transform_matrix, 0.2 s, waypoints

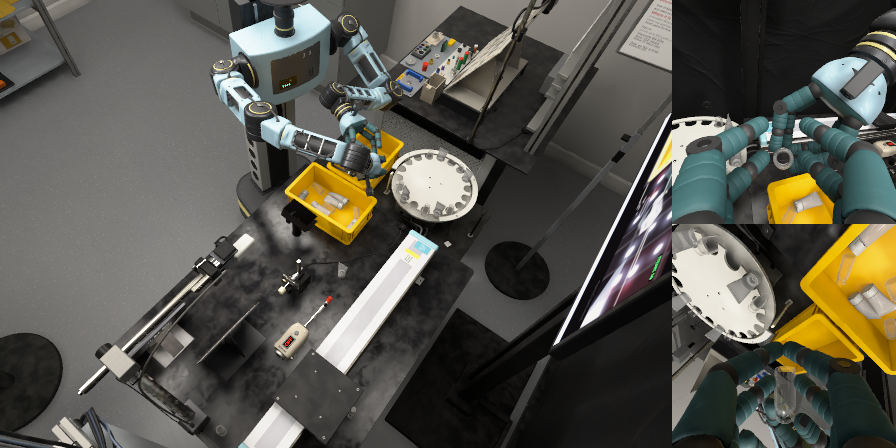R 579 -32 1037, -19 56 -81, -54 -75 -39, 0, tips 19 -7 130, 19 6 130, -19 17 131, -19 -15 131. L 539 -16 1081, 98 -7 -20, -4 -99 14, 27, tips 19 21 131, 19 -22 131, -19 -22 131, -19 22 131. Base. Camera 1170 -691 2110, -40 35 -85, 60 80 5
right matrix: 0.822 -0.538 -0.190 0.579 -0.361 -0.748 0.556 -0.032 -0.441 -0.388 -0.809 1.037; gripper: 0.000; thumb: 0.019 -0.007 0.130; index: 0.019 0.006 0.130; middle: -0.019 0.017 0.131; ring: -0.019 -0.015 0.131
left matrix: 0.207 -0.039 0.978 0.539 0.126 -0.990 -0.066 -0.016 0.970 0.137 -0.200 1.081; gripper: 0.027; thumb: 0.019 0.021 0.131; index: 0.019 -0.022 0.131; middle: -0.019 -0.022 0.131; ring: -0.019 0.022 0.131
base: 0.000 0.000 0.000

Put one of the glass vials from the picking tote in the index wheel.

right matrix: 0.823 -0.536 -0.188 0.579 -0.362 -0.749 0.555 -0.032 -0.438 -0.389 -0.810 1.036; thumb: 0.019 -0.006 0.130; index: 0.019 0.004 0.129; middle: -0.019 0.012 0.130; ring: -0.019 -0.011 0.130
left matrix: 0.205 -0.039 0.978 0.539 0.126 -0.990 -0.066 -0.016 0.971 0.137 -0.198 1.080; gripper: 0.025; thumb: 0.019 0.020 0.131; index: 0.019 -0.019 0.131; middle: -0.019 -0.020 0.131; ring: -0.019 0.019 0.131
base: 0.000 0.000 -0.001
